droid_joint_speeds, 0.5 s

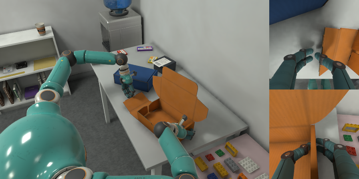R joints 116 65 -87 114 -145 62 -4, 661 -111 37, 79 13 -60, 16 -99 0, 5, tips 0 -11 143, 12 11 145, -12 11 145. L joints 109 87 -73 98 -71 76 -44, 549 288 32, 5 -25 -97, 18 -95 25, 3, tips 0 10 145, 12 -10 146, -12 -10 146. Torso joints 304. Base. Camera 119 -612 855, 36 70 -62, 87 -49 -4

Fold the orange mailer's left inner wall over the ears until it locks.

[0.00, 0.00, 0.00, 0.00, 0.00, 0.00, 0.00, 1.00, 0.000, 0.000, 0.000, 0.000, 0.000, 0.000, 0.000, 0.000, 0.000, -0.28, 0.14, 0.16, -0.05, 0.53, -0.39, -0.43, 0.86, 0.000, 0.020, 0.002, 0.000, -0.011, 0.000, 0.000, -0.010, -0.001, 0.000, 0.000, 0.000, 0.000]
